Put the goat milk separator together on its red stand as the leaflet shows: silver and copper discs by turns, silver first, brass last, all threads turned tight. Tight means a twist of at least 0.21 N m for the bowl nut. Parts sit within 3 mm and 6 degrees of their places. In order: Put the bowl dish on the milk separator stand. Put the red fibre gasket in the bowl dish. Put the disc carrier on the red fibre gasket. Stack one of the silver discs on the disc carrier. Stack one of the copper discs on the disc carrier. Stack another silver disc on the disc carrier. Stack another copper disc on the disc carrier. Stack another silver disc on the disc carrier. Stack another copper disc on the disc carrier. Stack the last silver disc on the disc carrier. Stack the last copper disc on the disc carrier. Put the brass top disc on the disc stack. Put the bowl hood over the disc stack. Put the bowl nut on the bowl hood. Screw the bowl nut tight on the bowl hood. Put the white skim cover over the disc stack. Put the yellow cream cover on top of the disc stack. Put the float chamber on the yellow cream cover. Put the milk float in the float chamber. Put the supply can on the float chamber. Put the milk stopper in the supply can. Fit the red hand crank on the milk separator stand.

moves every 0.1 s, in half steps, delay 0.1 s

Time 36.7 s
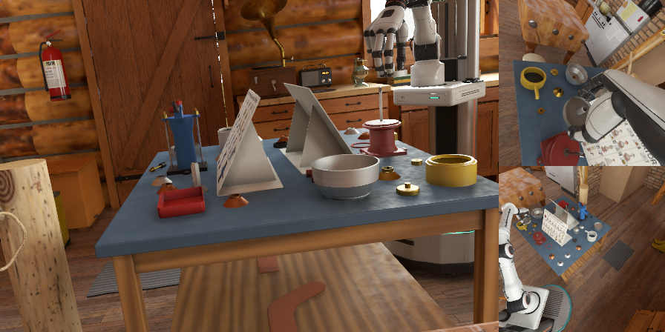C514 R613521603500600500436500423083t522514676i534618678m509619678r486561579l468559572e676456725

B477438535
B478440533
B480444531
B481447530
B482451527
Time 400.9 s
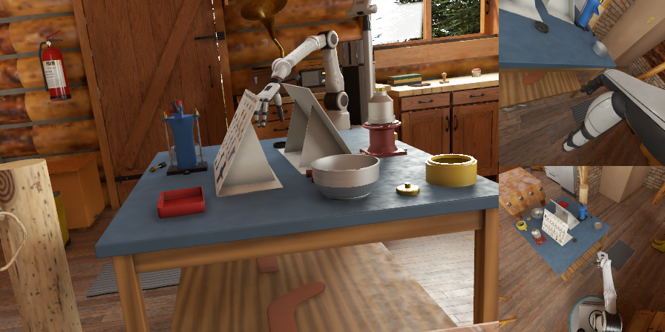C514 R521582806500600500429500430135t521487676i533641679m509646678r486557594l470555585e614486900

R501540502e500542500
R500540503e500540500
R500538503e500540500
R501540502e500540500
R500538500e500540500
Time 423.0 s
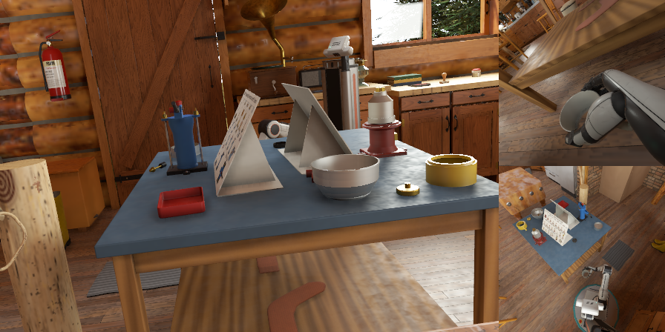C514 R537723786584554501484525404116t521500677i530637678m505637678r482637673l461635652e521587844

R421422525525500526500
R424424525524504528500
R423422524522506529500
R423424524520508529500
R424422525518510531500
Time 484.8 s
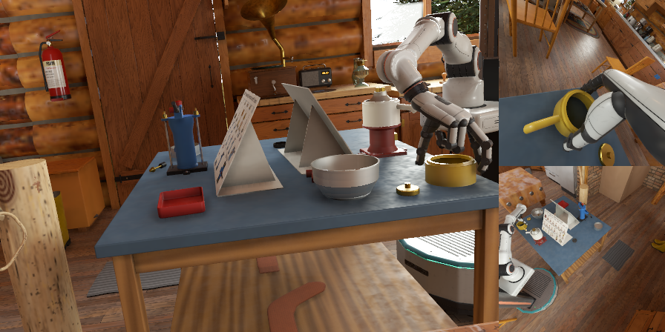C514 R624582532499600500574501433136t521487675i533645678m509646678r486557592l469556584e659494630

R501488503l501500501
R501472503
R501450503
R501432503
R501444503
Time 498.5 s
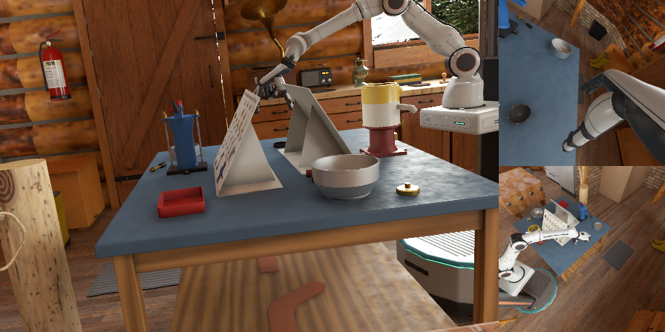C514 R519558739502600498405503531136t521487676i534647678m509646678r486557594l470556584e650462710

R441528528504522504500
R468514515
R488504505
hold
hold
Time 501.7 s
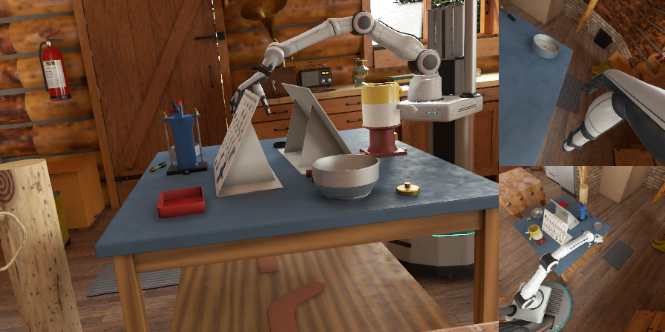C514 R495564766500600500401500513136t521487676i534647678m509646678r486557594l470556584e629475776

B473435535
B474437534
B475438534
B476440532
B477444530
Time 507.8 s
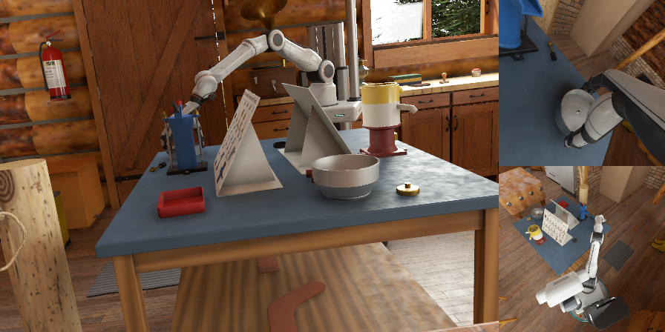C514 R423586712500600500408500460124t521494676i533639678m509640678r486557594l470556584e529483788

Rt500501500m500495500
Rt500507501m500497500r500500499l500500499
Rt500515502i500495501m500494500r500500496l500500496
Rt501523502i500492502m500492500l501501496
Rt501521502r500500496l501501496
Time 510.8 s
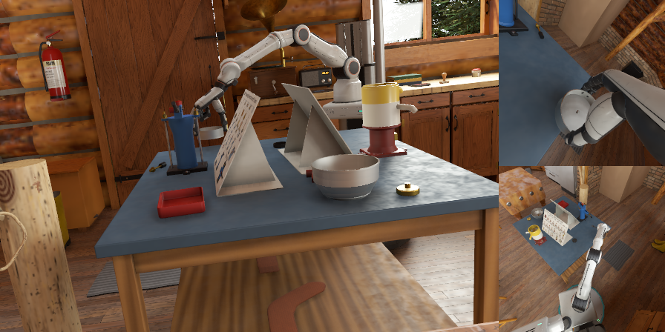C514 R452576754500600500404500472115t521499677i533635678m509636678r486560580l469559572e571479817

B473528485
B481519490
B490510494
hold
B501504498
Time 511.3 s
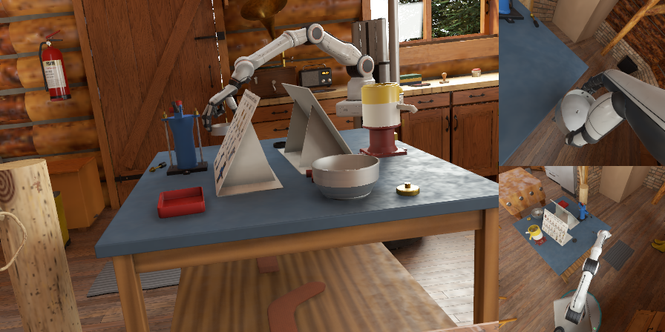C514 R462575766500600500403500477115t521499677i533635678m509636678r486560580l469559572e582479823

B503509495
B504514492
B505518490
B507523488
B508527485
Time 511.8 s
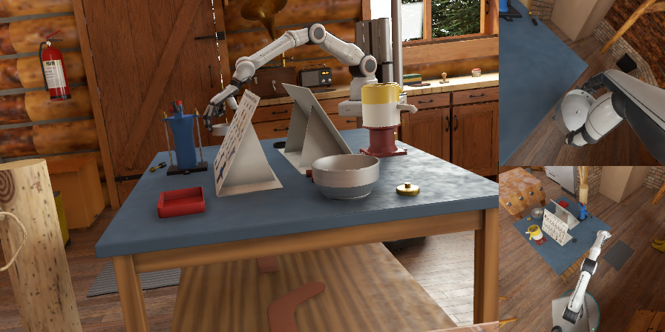C514 R464576766500600500402500479115t521499677i533635678m509636678r486560580l469559572e586479819

B509530483
B511535480
B512539478
B513542476
B515546474
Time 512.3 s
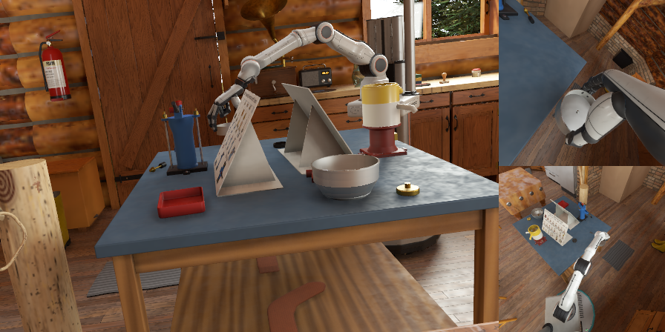C514 R470576766500600500401500487115t521499677i533635678m509636678r486560580l469559572e596479809

B516550472
B517554469
B517556468
B518558467
B520561465
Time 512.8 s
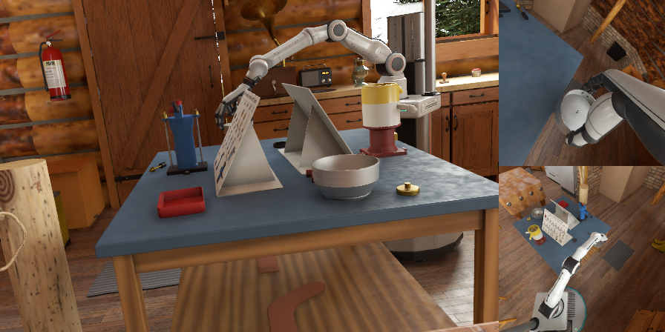C514 R480576765500600500400500498115t521499677i533635678m509636678r486560580l469559572e610479793

B521563464
Rt502520501r499501499 B521564463
B521566462
B522568461
B522569461
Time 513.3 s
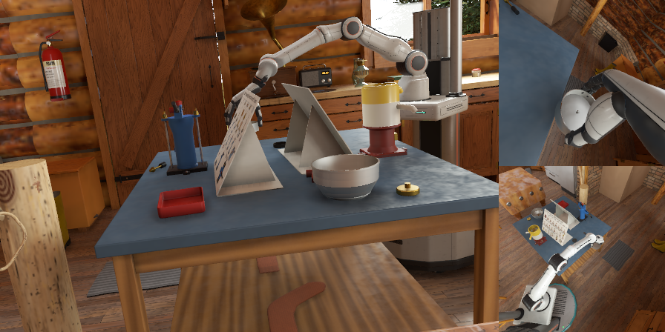C514 R489576763500600500401500511115t522498677i533635678m509635678r485561579l469559572e621479777

B523570460
B523570460
B523570460
B523571459
Rt500521501 B523570460
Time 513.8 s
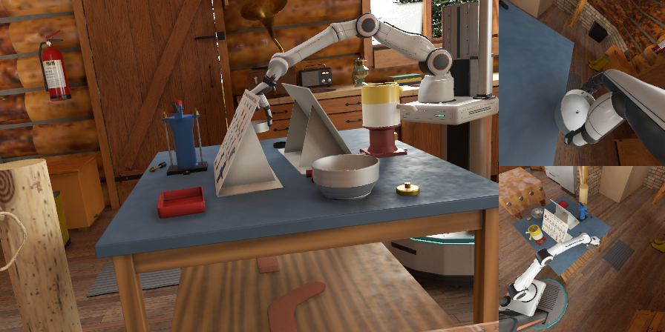C514 R502576759500600500404500527115t522498677i533635678m509635678r485561579l469559572e635479747

B522569461
B522568461
B522567461
B521565462
B521565463
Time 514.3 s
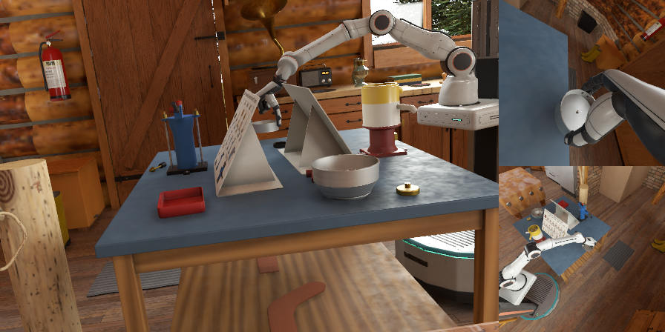C514 R512575753500600500408500540115t522499677i533635678m509635678r485561579l469559572e641479726

B520563464
B519560466
B518557468
B518555469
Rt499520501m501490500 B516551471
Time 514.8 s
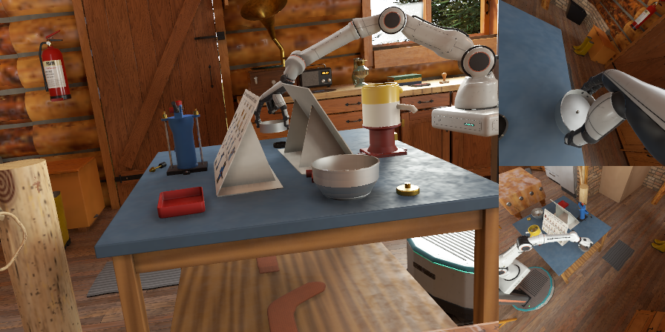C514 R521575746500600500415500553115t522499677i533635678m509635678r485561579l469559572e645479699

B515548472
B514544475
B513541476
B511536479
B510533481
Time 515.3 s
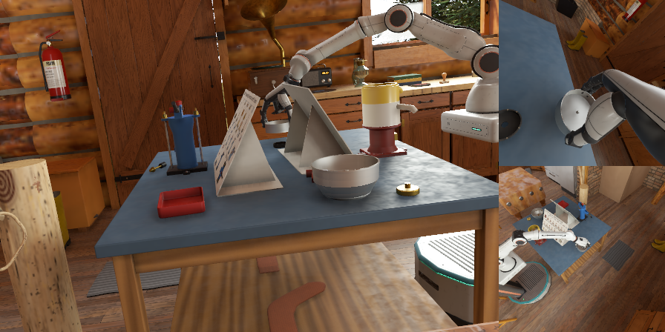C514 R526575741500600500420500561115t521498677i534635678m509636678r485561579l469559572e646479684

B508528484
B507525486
B506520489
Rt502521501 B505516491
B503511494
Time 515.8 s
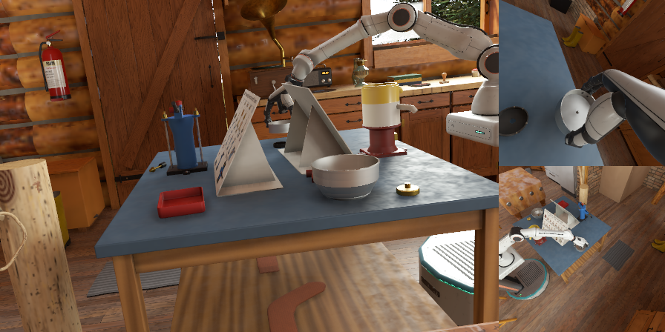C514 R530575737500600500424500565115t521498677i534635678m509636678r485561579l469559572e645479673

B502506496
hold
hold
hold
hold
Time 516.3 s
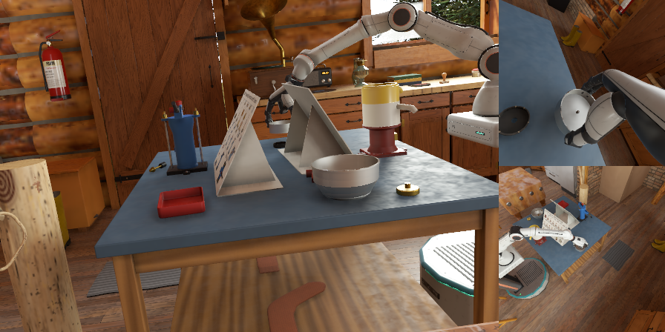C514 R530576737500600500425500566115t522499677i534635678m509636678r485561579l469559572e645479672

R525482484500504500500
R550466471500508500500
R569448458500512500500
R578446452500514500500
R583444447500514498500
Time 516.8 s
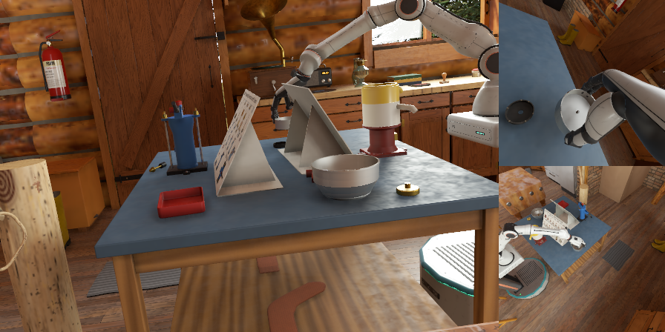C514 R539570732500600500429500570115t522499677i534635678m509636678r485561579l469559572e652468667

R584444445498514498500
R582446444499514496500
R580446444499514496500
R575446439499514496500
R575446437499514496500
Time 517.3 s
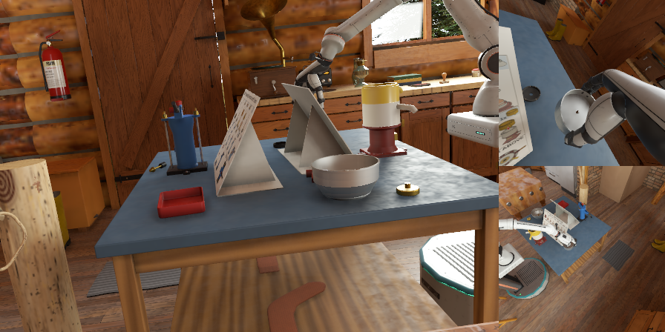C514 R561555717498600501439498579115t522499677i534635678m509636678r485561579l469559572e672449654

R574444433499514496500
R572444432496516497500
R564446429496516497500
R563446424497514495500
R562444422499514496500
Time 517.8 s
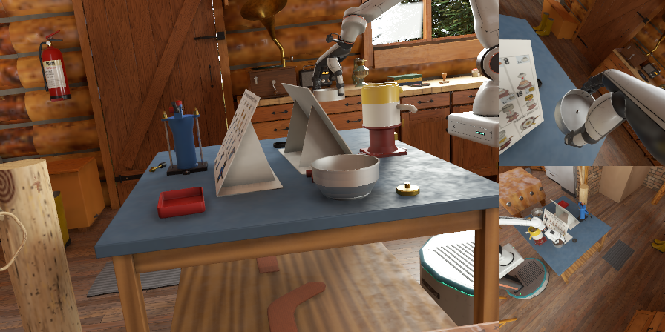C514 R581539697498600501452498588115t522499677i534635678m509636678r485561579l469559572e698439640

R558446421499516496500
R552446420497516495500
R549446416497516495500
R545446415496514497500
R543450412496514497500
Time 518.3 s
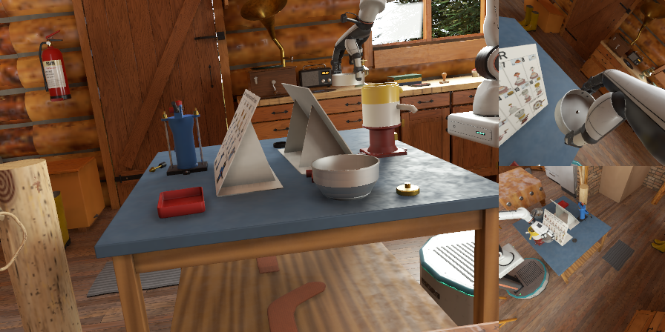C514 R595524675498600502466498594115t522499677i534635678m509636678r485561579l469559572e715437636

R540458408497516495500
R535468403497518495500
R528484397497518495500
R524498393496516497500
R520516392497516495500
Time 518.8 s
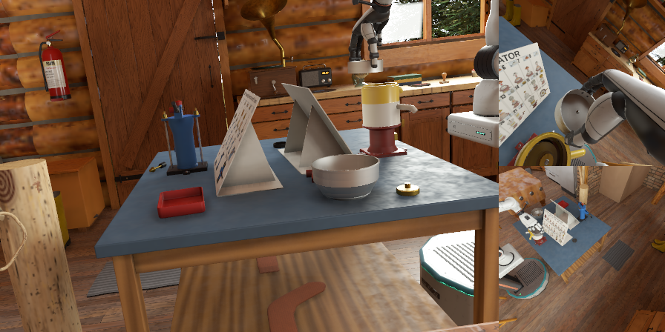C514 R604516649498600502482498598115t522499677i534635678m509636678r485561579l469559572e716437637

R517526399495516495500
R511528419494512497500
R507524440496510497500
R504514468
R501506484
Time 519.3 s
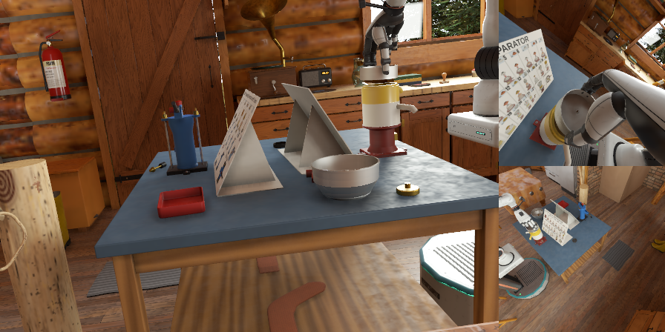C514 R608522627499600502494498600115t522499677i534635678m509636678r485561579l469559572e708437634

hold
R502500498
R502500500498500500500
hold
hold
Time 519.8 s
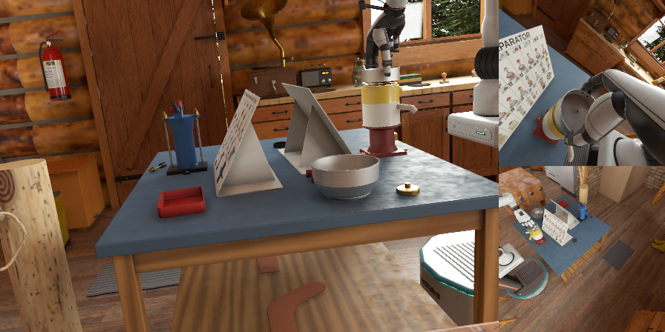C514 R608522626500600501494499600115t522499677i534635678m509636678r485561579l469559572e707437634

hold
hold
R502500502
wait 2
R500498502
hold
R500500502
R500508502
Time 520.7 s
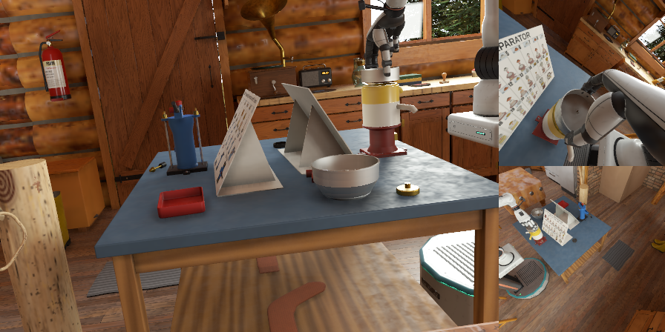C514 R608523626500600500494499600115t522499677i534635678m509636678r485561579l469559572e707437634

R498516502500500498500
R500520502
R500516502
R502508502
R502502502
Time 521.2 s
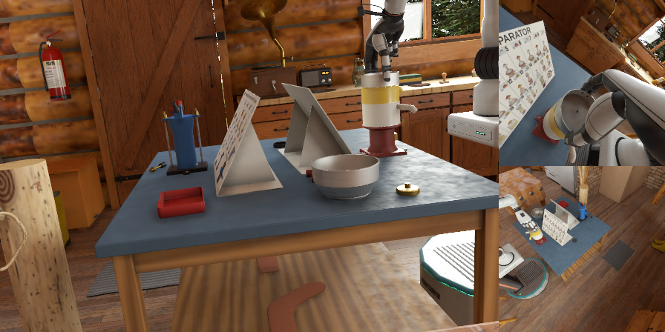C514 R607527626501600501494499600115t522499677i534635678m509636678r485561579l469559572e706438633

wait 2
R500500500t500510501i499495501m500495500
Rt500499500i500499500m500499500
Ri500501500m500501500
Rt500499500i500502500m500502500
Rt500499500i500502500m500502500
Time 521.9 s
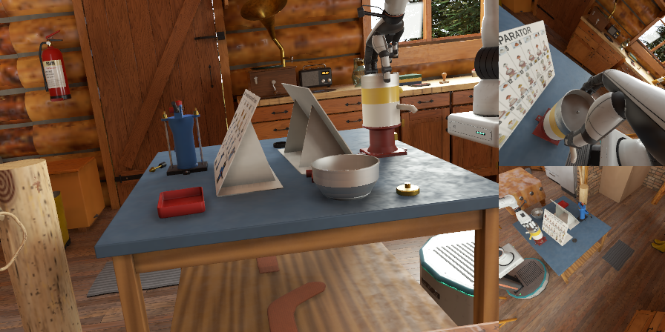C514 R607527626501600501494499600120t522496676i534637678m509638678r485561579l469559572e706438633

Rt500498500i500502500m500503500
Rt500493500i500506500m500507500r500498505l501498504
Rt500494500i500506500m500505500
Rr500498509l501497508
Rr500499507l500499505
Rr500500505l500500504
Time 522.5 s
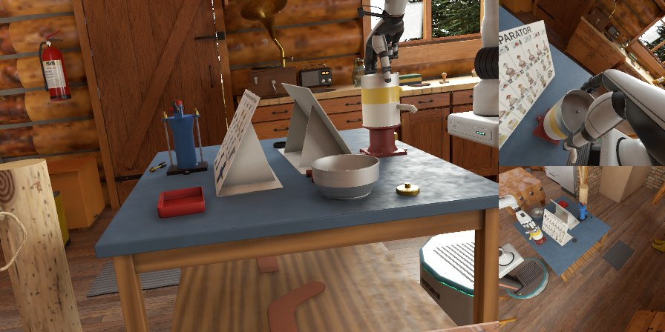C514 R607527626501600501494499600133t522489676i534644678m509644678r485558586l469556577e706438633

Rr500500503l501500502
Rr500500503l501500502
Rl501500502
Rr500499502l501500502
R502490502
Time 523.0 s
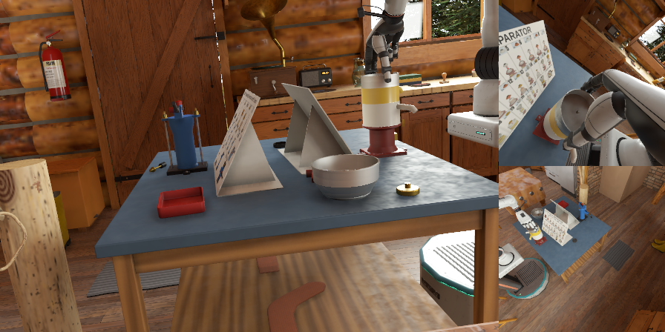C514 R607527626501600501494499600133t522489676i534644678m509644678r486558593l469556583e706438633

R502474502
R502454502
R502438500
R502438500
R502450502
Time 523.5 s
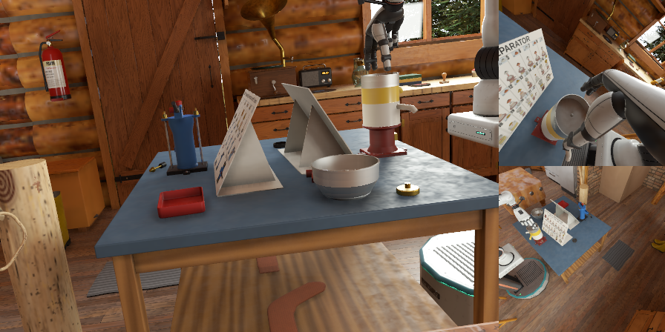C514 R607515626500600501494499600133t522489676i534644678m509644678r486557594l470556584e708437634

R500470502
hold
hold
R502500502
hold
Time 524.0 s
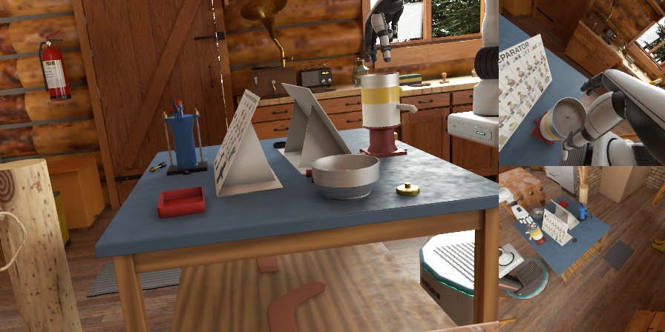C514 R607511626501600501494499600133t522489676i534644678m509644678r486557594l470556584e708437634

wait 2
Ri498501500m499491500
Rt500498500i494502500m498460491
Rt500497499i491503499m498429461
Rt500496499i491503498m500437440
Ri494502499m498468450
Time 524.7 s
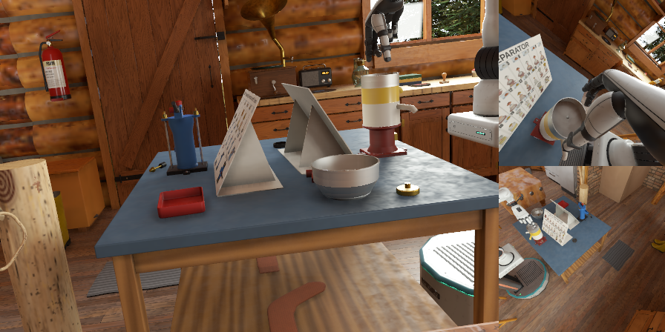C514 R607511626501600501494499600101t522486675i527645678m507572637r486557594l470556584e708437634

Rm501490471
Rm502497490
Ri499500500m501499493
R501498496t500507502i499497501
R497500473500500502500t500512502i500492502
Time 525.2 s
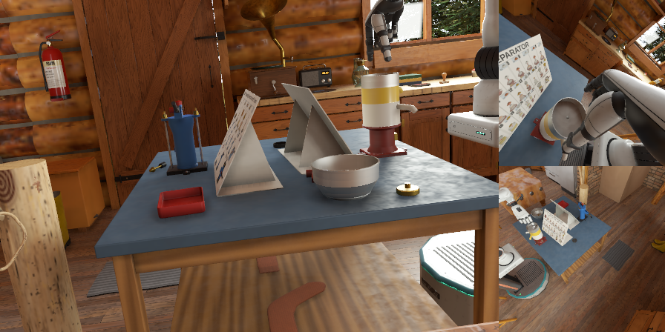C514 R607511626501600501494499600097t522486676i521648676m509561606r486557594l470556584e708437634

R494500446499498504500t500512501i500489502
R491500419499498506500t500510500i500489501
R488502404499498506500t500509500i500489500
R487502398499496506500t500510500i500490500
R487504398497496506500t500510499i500490499
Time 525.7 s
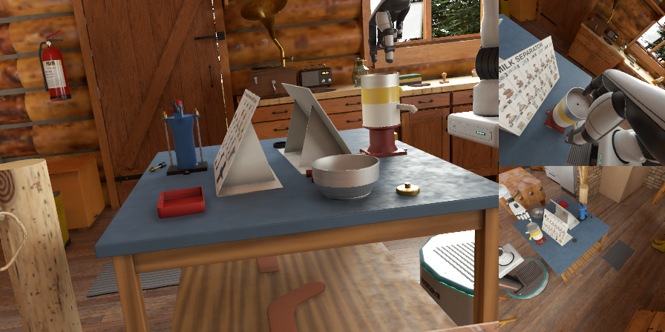C514 R604511604496600501492498600069t522505677i522628678m509561605r486557594l470556584e700439628

R488510400497498507500t500509499i500490499
R488520402495498507500t500510500i500489500
R489538408495496505500t500510498i500487492
R489556419495496505500t500510491i500488486
R490568423497498506500t500510485i502489481
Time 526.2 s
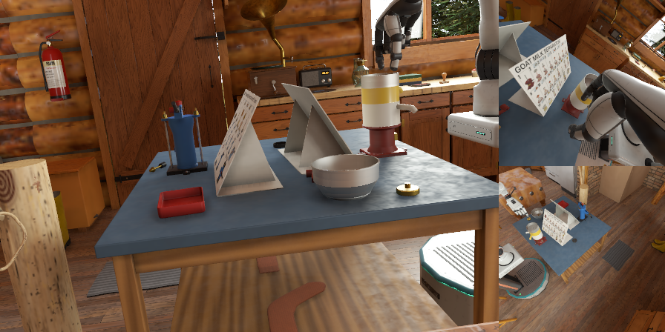C514 R600520578490600500490499600040t522523673i522607669m509561605r486557594l470556584e689443615

R491570427497498506500t500505489i502490487
R491574429495496505500t500503493i502489494
R491574429495496505500t501507492i501490499
R491574427495498505500t502512493i501495500
R491574427495498505500t502510496i501495500
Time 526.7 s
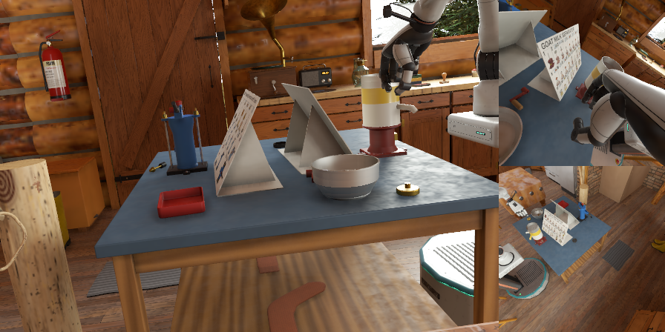C514 R597540557486599500489499599020t523535656i525592657m509561605r486557594l470556584e681451600

R491574429495496505500t501507499i500495500
R491572431497496506500i500496500
R491574429497498507500
R491572429495498507500t500502500
R491574427495496505500t500503500
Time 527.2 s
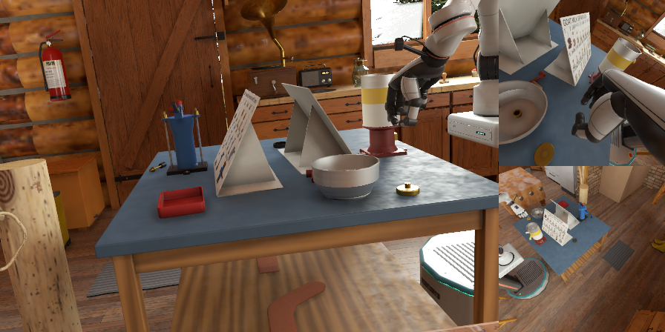C514 R594561537481598498488499599010t524543655i525587657m509561605r486557594l470556584e674465584

R491574427495496505500t500500499
R491572429t500501499i500497499m500501499r500500499
R491570431495498505500t500502500i500499500m500501500r501500500
R492558444497496506500t500502500i500498499r500500499
R494542458497496506500i500501500m500500501r500500501
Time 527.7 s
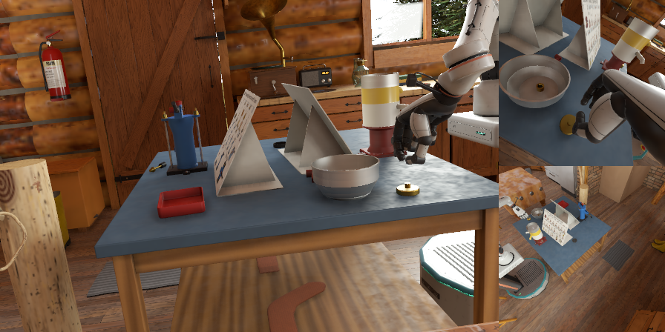C514 R591579520478597497486499599007t524545654i525586657m509562604r486557594l470556584e669481572

R496522477t500501500
R498510489
hold
R500498500
hold
